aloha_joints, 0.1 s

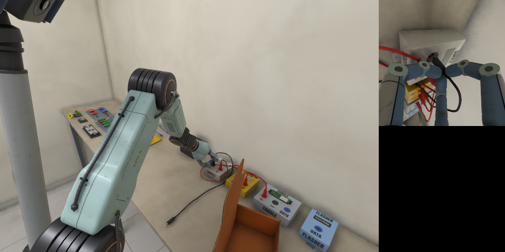R joints -30 36 100 -88 38 121, 583 193 72, 66 -27 -70, 68 -18 71, 6, tips 0 -9 130, 12 8 131, -9 4 129. Torso joints 243. Base. Camera -26 -288 629, 61 67 -43, 74 -67 1
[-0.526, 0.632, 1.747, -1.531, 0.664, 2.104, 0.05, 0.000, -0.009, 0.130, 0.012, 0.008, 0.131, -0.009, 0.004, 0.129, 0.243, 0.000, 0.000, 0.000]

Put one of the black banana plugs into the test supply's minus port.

[-0.519, 0.638, 1.738, -1.521, 0.661, 2.090, 0.00, 0.000, -0.009, 0.130, 0.006, 0.003, 0.129, -0.006, 0.003, 0.129, 0.242, 0.000, 0.000, 0.000]
